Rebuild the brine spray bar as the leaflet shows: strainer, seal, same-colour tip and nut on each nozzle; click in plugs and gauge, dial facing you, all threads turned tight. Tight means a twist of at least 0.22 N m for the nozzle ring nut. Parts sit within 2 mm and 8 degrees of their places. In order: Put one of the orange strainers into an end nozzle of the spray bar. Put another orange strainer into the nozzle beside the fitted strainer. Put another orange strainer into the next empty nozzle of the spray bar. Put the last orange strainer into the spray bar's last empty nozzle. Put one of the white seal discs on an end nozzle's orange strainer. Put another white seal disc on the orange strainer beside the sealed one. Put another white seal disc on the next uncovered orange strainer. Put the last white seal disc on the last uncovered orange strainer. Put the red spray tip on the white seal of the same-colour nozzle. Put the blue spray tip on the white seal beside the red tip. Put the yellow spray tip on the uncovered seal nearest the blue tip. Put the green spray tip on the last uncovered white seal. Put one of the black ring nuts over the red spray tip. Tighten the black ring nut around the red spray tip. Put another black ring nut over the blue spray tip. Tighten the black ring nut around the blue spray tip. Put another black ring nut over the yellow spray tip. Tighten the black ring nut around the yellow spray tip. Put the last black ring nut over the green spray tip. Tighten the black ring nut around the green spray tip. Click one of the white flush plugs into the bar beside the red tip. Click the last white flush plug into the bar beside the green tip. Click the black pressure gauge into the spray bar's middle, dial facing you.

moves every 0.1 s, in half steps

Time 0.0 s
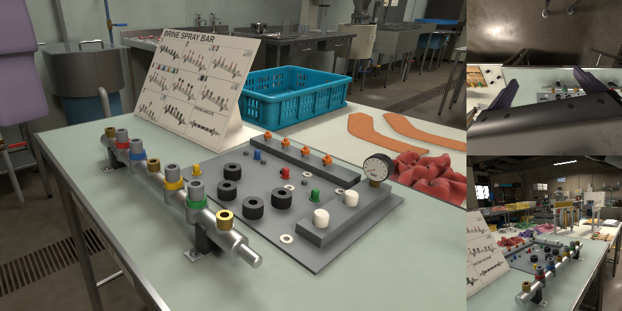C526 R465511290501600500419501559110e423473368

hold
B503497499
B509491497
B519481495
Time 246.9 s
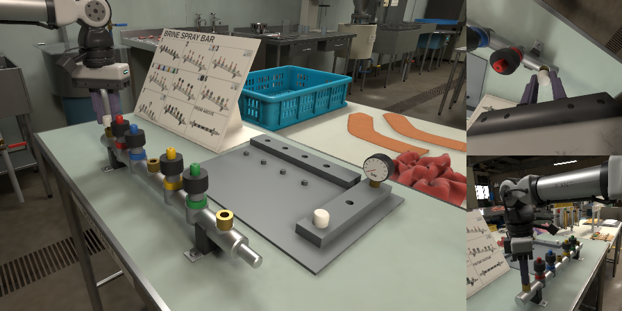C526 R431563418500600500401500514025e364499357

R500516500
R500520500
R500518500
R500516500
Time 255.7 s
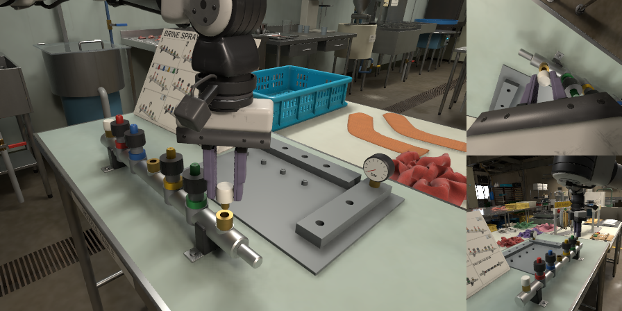C526 R499559338500600500401500514025e423488385

R498516498
R498520498
R500518500
R500516500
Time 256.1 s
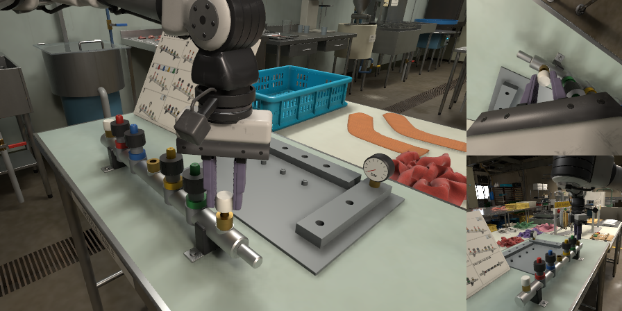C526 R499563337500600500401500514025e423490386

R500514500
R500516500
R500520500
R500520500
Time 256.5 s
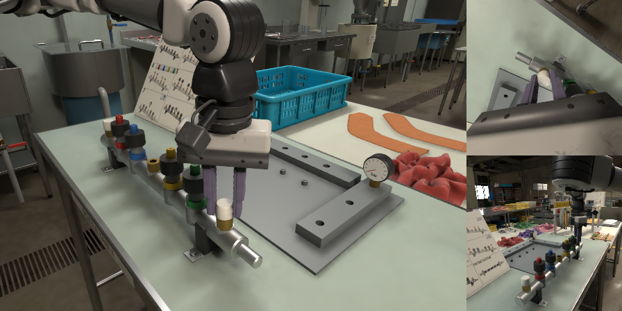C526 R499565337500600500401500514025e424491386

R500518500
hold
hold
R500518502
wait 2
R500506502
R500496500
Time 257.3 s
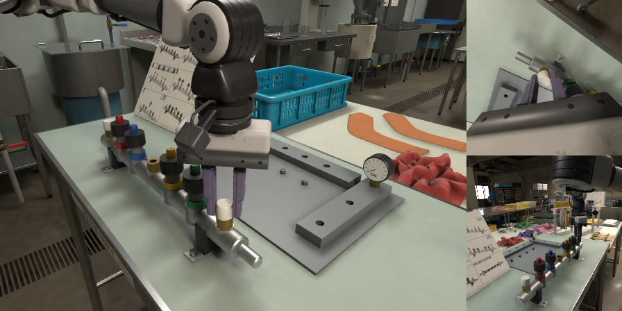C526 R499565337500600500401500514025e424491386

R500494500
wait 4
R500494500500500500519
hold
hold
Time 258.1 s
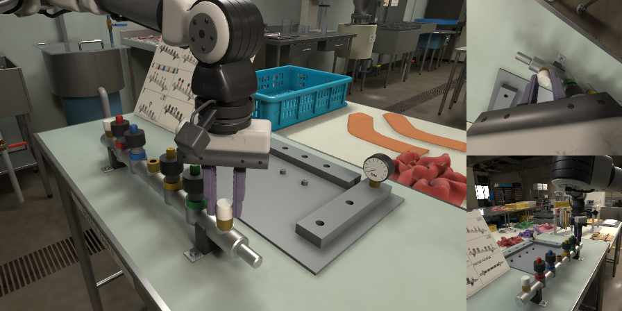C526 R499565337500600500401500514025e424491386

hold
hold
hold
hold
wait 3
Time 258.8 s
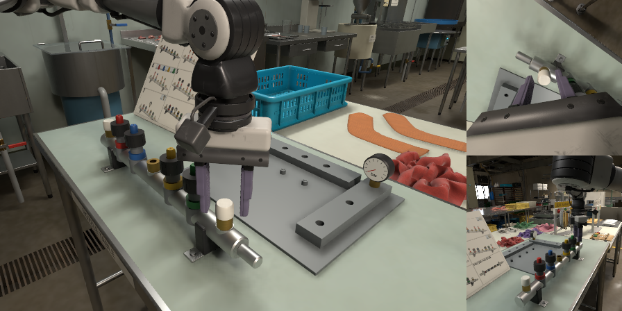C526 R499565337500600500401500514044e424491386

R504478502500498500500
R513458507500494500500
R538452524502488500500
R564466539500482500500
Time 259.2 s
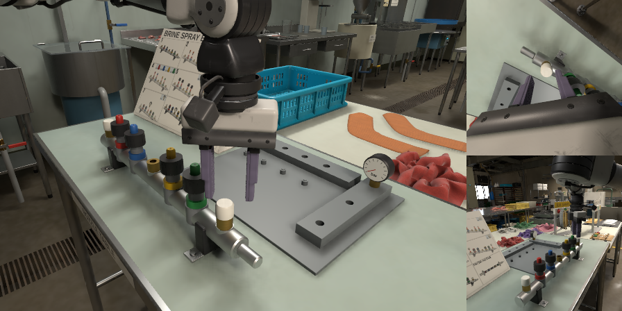C526 R500559338500600500401500511044e425488386

R587484551500474500500
R597496556500468500500
R601502558500464500500
R603504560500462500500
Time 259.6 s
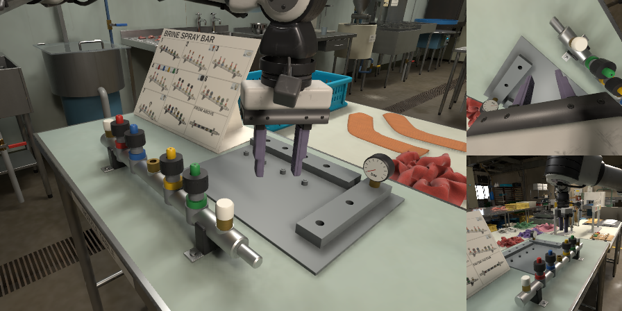C526 R520556350500600500401500489044e438487386

R603506560502462500500
R603504560502460500500
R603504560502460498500
R604504561502460498500
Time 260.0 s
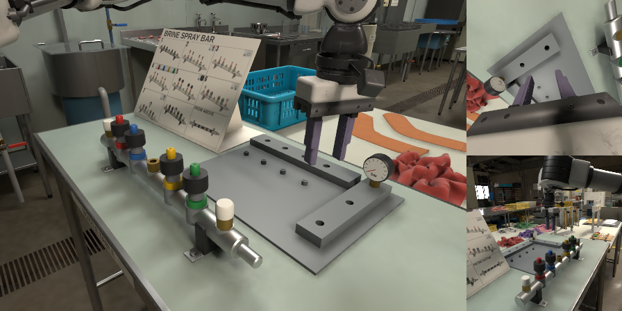C526 R541556362500600500407500462044e454489383

R604506561502464498500
R603506558502466500500
R601508558502470500500
R595508556502474498500
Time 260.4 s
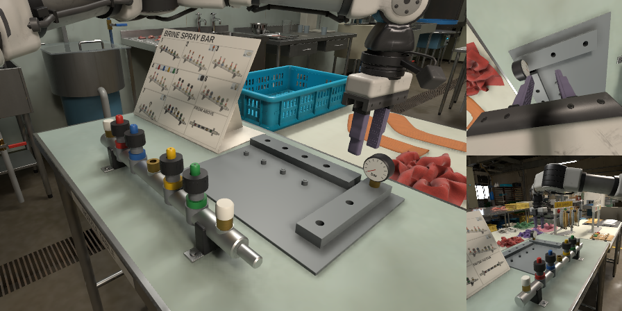C526 R559557372499600500418499443044e472493377

R568518541502484498500
R540524524502492498500
R517520510
hold
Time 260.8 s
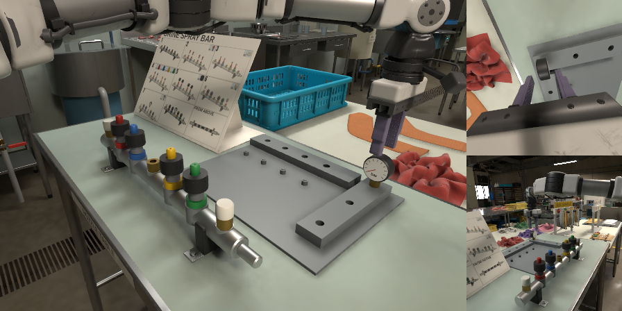C526 R572561379500600500424500435044e482497372

hold
hold
R500500502
hold
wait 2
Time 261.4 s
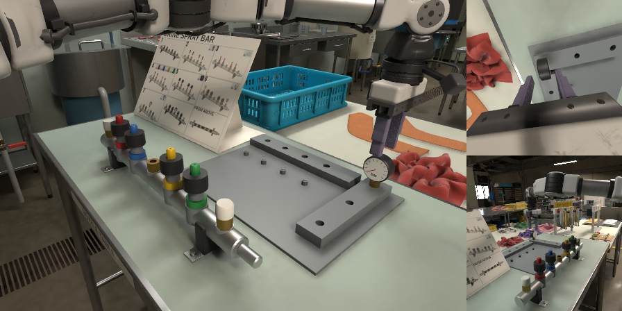C526 R572561380500600501424500435044e482497372

R502522500
R502544500500502500500
R502558500
R500552500
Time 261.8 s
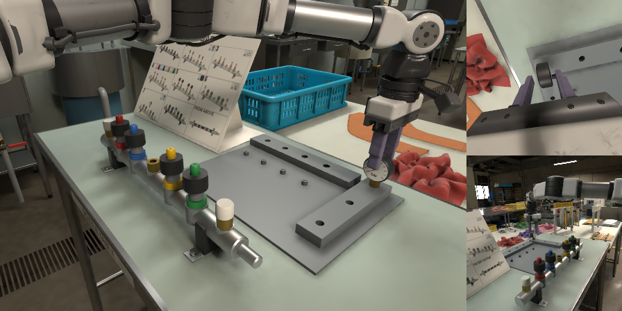C526 R572568380500600501423500436044e482501372

R500536500
R500518500
R500506500
hold
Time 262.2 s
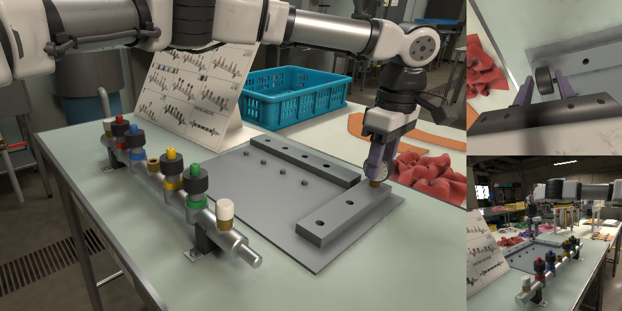C526 R572573380500600501423500436044e483503372

hold
hold
R500500502500500500467
hold
R500500500
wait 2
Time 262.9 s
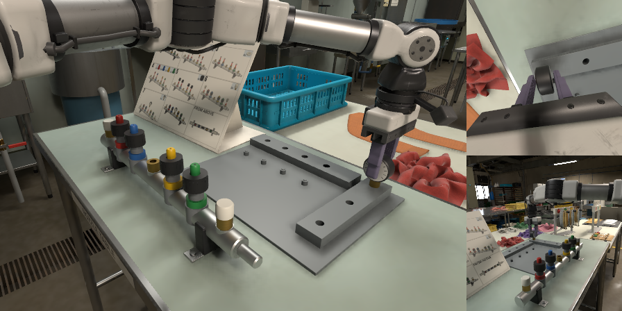C526 R572573380500600501423500436037e482503373

hold
hold
hold
R500488500
R500470500
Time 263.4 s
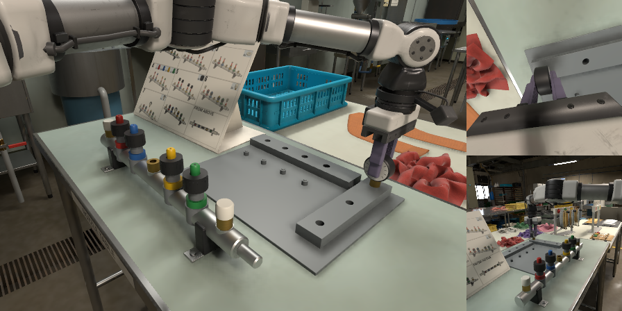C526 R572573380500600501423500436024e482503373

R488458501
R466460501
R436468500
R410474497
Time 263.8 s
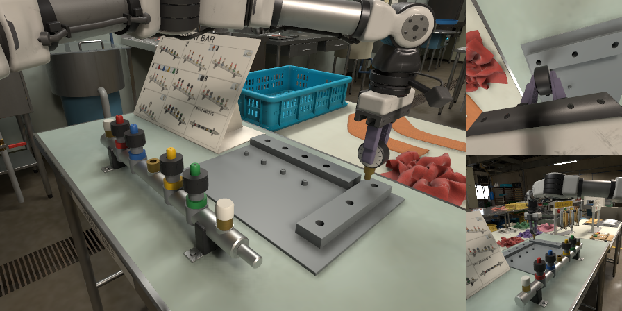C526 R566565380500600501423501436024e475498376

R394480497
R390482497
R388484497
R388484497498498502500
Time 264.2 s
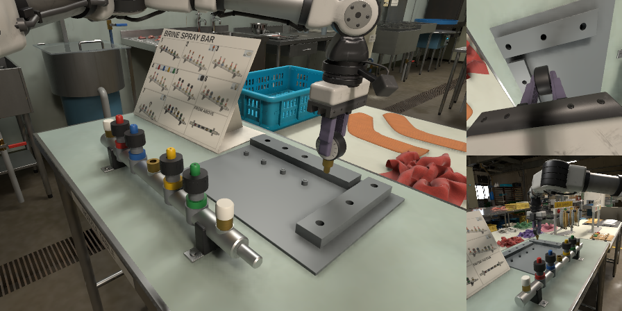C526 R544561379501600501423501436024e454492384

R388484497
R390482497
R390482497
R390484497
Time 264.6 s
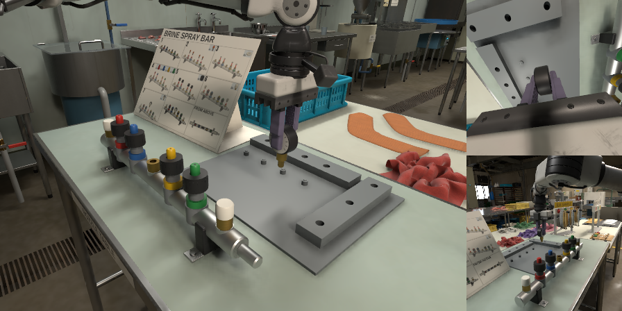C526 R522558379500600501424501435024e432488386

R388484497
R390484497498500500500
R390482497
R390482497
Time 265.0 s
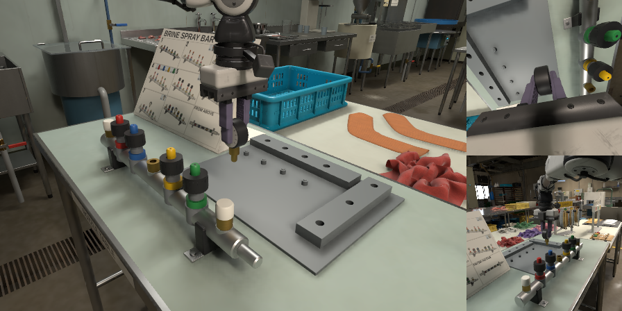C526 R500555378501600500424501435024e409484382

R388484497e388496459
R388484497
R392486497
R396488498
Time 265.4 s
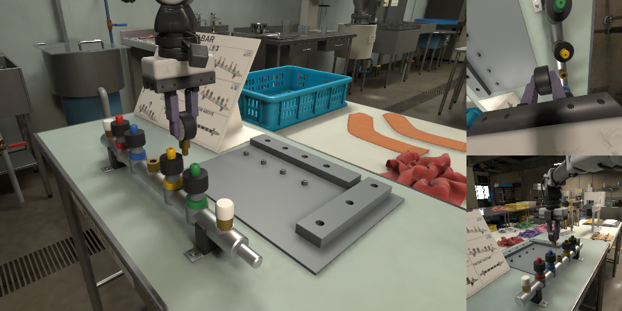C526 R477552378501600500424501435024e387483372

R416496498
R446508499
R476514500
R492510501
